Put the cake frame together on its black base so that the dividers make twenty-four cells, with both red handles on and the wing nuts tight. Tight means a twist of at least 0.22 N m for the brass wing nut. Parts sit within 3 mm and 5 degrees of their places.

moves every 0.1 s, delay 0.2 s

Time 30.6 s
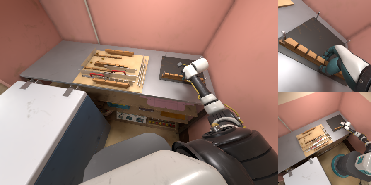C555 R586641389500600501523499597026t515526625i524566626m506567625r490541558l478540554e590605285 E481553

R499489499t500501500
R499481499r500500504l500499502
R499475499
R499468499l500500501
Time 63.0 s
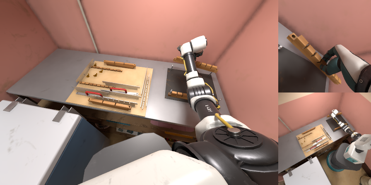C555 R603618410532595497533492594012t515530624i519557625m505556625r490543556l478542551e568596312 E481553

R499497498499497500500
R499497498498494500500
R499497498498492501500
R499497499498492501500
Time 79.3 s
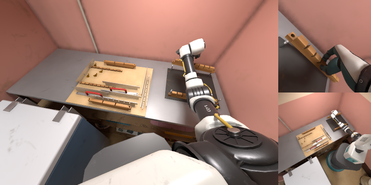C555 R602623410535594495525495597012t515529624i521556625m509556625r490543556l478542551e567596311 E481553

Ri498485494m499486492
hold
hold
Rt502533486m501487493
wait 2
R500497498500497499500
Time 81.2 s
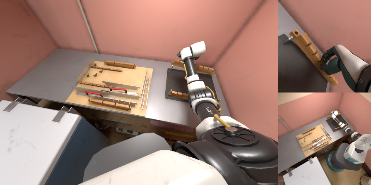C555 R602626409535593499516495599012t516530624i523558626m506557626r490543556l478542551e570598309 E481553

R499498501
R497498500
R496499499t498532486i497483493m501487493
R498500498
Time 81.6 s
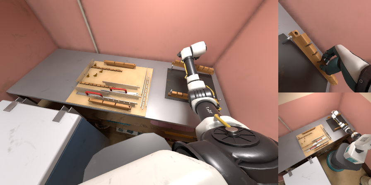C555 R603626410535593498516495599012t516530624i524558626m504556625r490543556l478542551e569598309 E481553

R500502497
hold
hold
hold
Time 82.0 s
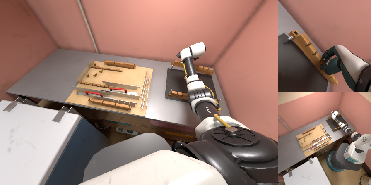C555 R602627410536593499517495599012t516530624i525558626m506556625r490543556l478542551e569598309 E481553

hold
Rt496532486i496484493m499486492
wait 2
R499494498i497482493m501486493
R499491498
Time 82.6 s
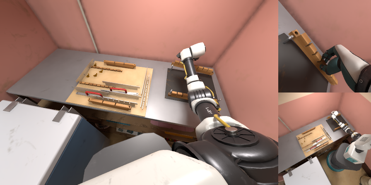C555 R602627410536593499517495598012t515530624i524558626m505556625r490543556l478542551e569598309 E481553

R499488499
R499489498i495484493m498485492
R499488498
R499489498
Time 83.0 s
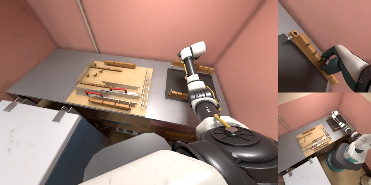C555 R602625410536593499517495598012t517530624i527558626m508556625r490543556l478542551e569598309 E481553

R500493498500498500500
R499497498500497500500
R499499497500496499500
R499500497500496499500
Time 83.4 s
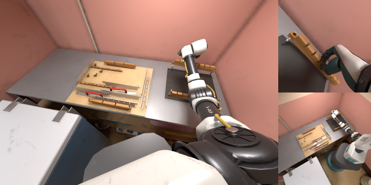C555 R602623410536593499516495599012t517530624i526558626m509556625r490543556l478542551e570597309 E481553

R500501497500496500500
R499501498500496500500
R499500497500496500500
R499500497500496500500
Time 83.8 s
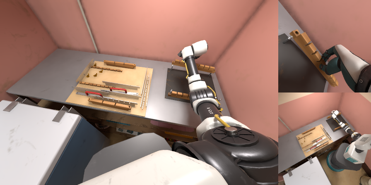C555 R603624409536593500512495599012t517530624i526559626m509556625r490543556l478542551e571598308 E481553

hold
hold
hold
hold
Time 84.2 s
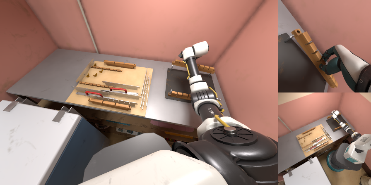C555 R603624410537593502508494599013t518530624i526559626m509556625r490543556l478542551e573598307 E481553

hold
R499498498
R499497498
R499497498500498499500
R499498498499497499500
R499498498499496499500
R499498498499496499500
R499499498499496499500t493531486i495482492
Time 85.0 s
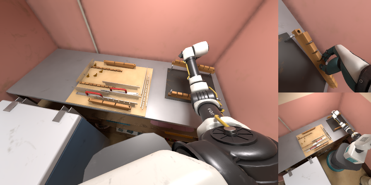C555 R603624409537593502507495600013t518530624i526559626m509556625r490543556l478542551e572598307 E481553

R499499498499496499500
R500499498499496499500
R500499498499496499500
R500499498499497500500
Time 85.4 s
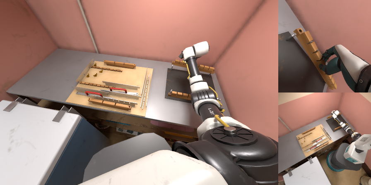C555 R603624410538592503503496600013t518530624i525559626m509556625r490543556l478542551e573598307 E481553

hold
hold
Rt491531486i495481492
hold
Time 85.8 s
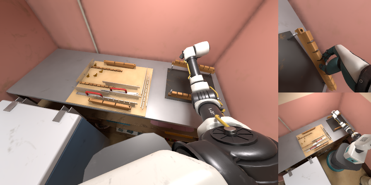C555 R603624410538592503501497600013t519531624i525560626m509556625r490543556l478542551e573598307 E481553

hold
R499496499i497479491
R499495499
R499495498500498499500
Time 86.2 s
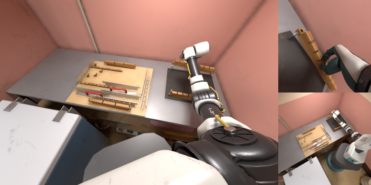C555 R603625410538592503500497600013t518531624i523560626m509556625r490543556l478542551e573598307 E481553

R499496498500497499500
R499497498499496499500
R499498498499496500500
R499498498499496500500t490531487i497480492
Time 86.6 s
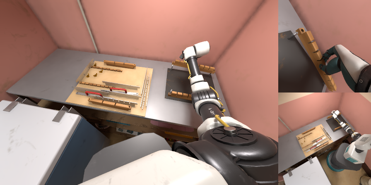C555 R603624409539592503499497600013t518530624i523560626m509556625r490543556l478542551e573598307 E481553

R499498498500496499500
R499498498500496499500
R498499498499496499500
R498499498499496500500
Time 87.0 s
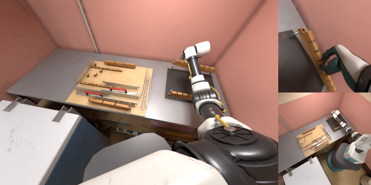C555 R603624410540592504495498600013t519530624i524560626m509555625r490543556l478542551e574598307 E481553

hold
Rt489532486m496488493
hold
hold
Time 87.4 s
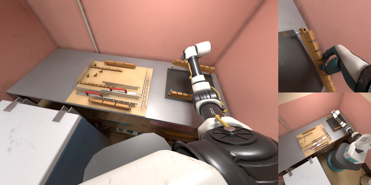C555 R603624410540592504492499600013t519530624i524560626m509555625r490543556l478542551e574597307 E481553

Rt489531486m499489495
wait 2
R499498498500496499500
R499498498499494498500
R498498498499493498500
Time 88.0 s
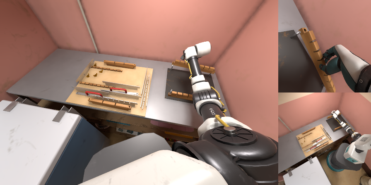C555 R603625410540592504492499600013t518531624i525561627m505555625r490543556l478542551e574598307 E481553

R498497498499494499500
R498498499500495499500t489531486i496480492m500490494
R497499500
R496499499i496476490
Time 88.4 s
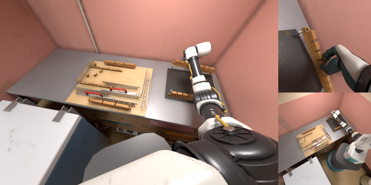C555 R602625410541591506486500599013t518531624i524561627m505555626r490543556l478542551e575598306 E481553

R496498497
R498498495
R500498495i497478491
R502498496
